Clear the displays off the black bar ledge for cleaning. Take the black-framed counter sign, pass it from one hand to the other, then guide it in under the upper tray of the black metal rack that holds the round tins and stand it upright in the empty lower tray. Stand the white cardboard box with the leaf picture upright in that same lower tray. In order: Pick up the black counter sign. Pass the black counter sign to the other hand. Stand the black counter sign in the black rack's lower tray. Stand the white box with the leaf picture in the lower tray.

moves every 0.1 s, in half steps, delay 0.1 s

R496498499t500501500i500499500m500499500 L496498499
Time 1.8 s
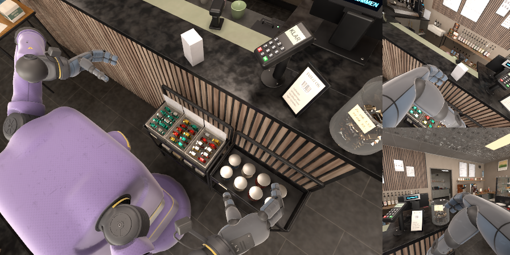C565 R520623265520562576594466503083t517489604i526592607m507592607e472657179 L424636365585551485500471404083t517511604i526408607m507408607e345636403

R505498507500502502500t500511501i500488500m500488500
R519498518499504506500
R541500537500506514500t500514501i500489500m500489500 L498498500
R566506556501508520500t500506500i500496500m500496500
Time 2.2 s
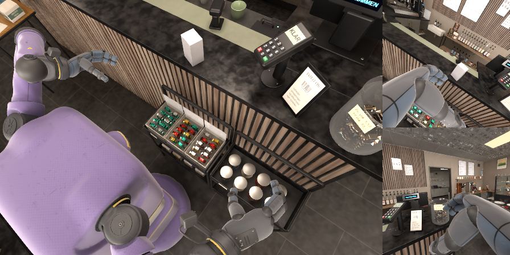C565 R525623269519563575596471501064t517501605i526580607m507580607e478654182 L423636364585551485500471404083t517511604i526408607m507408607e345636403

R580514568505510524500t500506500i500495500m500495500
R584522571509510523500i500495500m500495500
R584528569513508520500i500499500m500500499
R582534568515508518500t500511500i500494500m500497500
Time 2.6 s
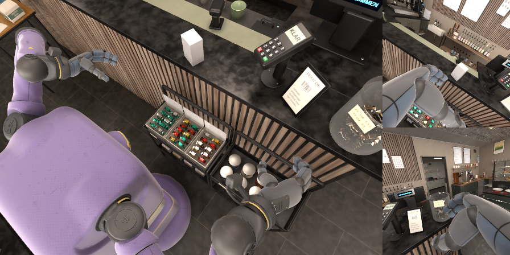C565 R541627282513563577599487494054t517506605i526575607m507575607e491651192 L424637365585551485500471404083t517511604i526408607m507408607e345636403

R580540568517508518500t500502500i500499500m500499500
R576542570521506517500t500508500i500492500m500496500
R574544571522506515500t500495500i500500499m500500499
R573548573522506515500i500501500m500501500
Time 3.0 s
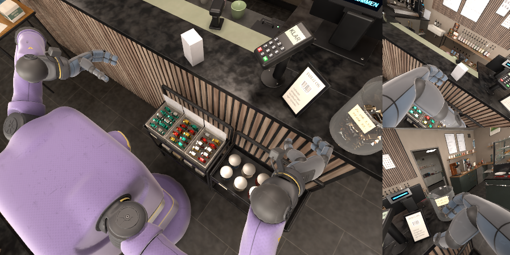C565 R560637300508552585599504488044t517512606i526572606m507572606e508660210 L424636365585551485500471404083t517511604i526408607m507408607e345635403

R571550575522506515500
R569552577524506515500e534542572
R565552578526506515500
R561554576528508514500
